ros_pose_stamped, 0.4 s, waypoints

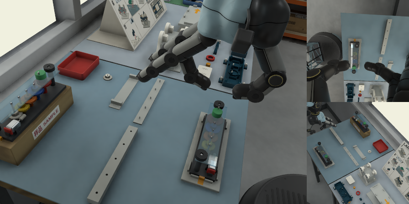R 558 220 231, 0 0 -100, 100 -6 0, 36, tips 0 -33 158, 30 124 157, 0 26 160, -30 124 157. Camera 595 589 502, 15 -74 -66, -96 -26 8
pose: {position: {x: 0.5577, y: 0.2200, z: 0.2312}, orientation: {x: -0.730, y: -0.684, z: -0.002, w: 0.001}}
gripper: {position: 0.0358}
thumb: {thumb_x: 0.0000, thumb_y: -0.0328, thumb_z: 0.1578}
index: {index_x: 0.0303, index_y: 0.1245, index_z: 0.1570}
middle: {middle_x: 0.0000, middle_y: 0.0263, middle_z: 0.1597}
ring: {ring_x: -0.0303, ring_y: 0.1245, ring_z: 0.1571}

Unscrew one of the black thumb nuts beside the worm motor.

pose: {position: {x: 0.5573, y: 0.2204, z: 0.1281}, orientation: {x: -0.729, y: -0.684, z: -0.003, w: 0.001}}
gripper: {position: 0.0331}
thumb: {thumb_x: 0.0000, thumb_y: -0.0288, thumb_z: 0.1577}
index: {index_x: 0.0303, index_y: 0.1248, index_z: 0.1570}
middle: {middle_x: 0.0000, middle_y: 0.0273, middle_z: 0.1597}
ring: {ring_x: -0.0303, ring_y: 0.1245, ring_z: 0.1561}
